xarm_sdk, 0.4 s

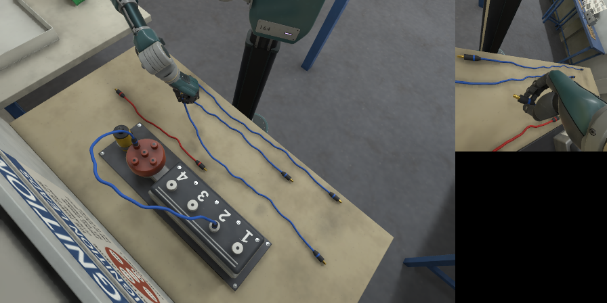R 292 -240 118, 11 -10 -99, -36 92 -13, 10, tips 15 32 124, 24 56 126, 5 57 124, -10 43 56, -22 42 51. Base. Camera 846 -66 930, -43 2 -90, -20 97 12
arm.set_servo_cartesian([292.4, -240.4, 118.0, -172.2, 3.9, -158.1])
arm.set_gripper_position(89)
arm.move_thumb(15.2, 31.5, 124.4)
arm.move_index(24.2, 56.1, 125.9)
arm.move_middle(5.2, 57.1, 124.3)
arm.move_ring(-9.8, 43.4, 55.6)
arm.move_little(-21.7, 41.5, 51.4)
base.move(0.0, 0.0, 0.0)

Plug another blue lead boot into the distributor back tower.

arm.set_servo_cartesian([359.4, -251.6, 153.6, -168.2, 15.3, -180.7])
arm.set_gripper_position(0)
arm.move_thumb(19.2, 61.0, 111.9)
arm.move_index(21.2, 41.3, 119.7)
arm.move_middle(5.1, 45.7, 118.5)
arm.move_ring(-10.0, 42.8, 55.7)
arm.move_little(-21.3, 41.5, 51.4)
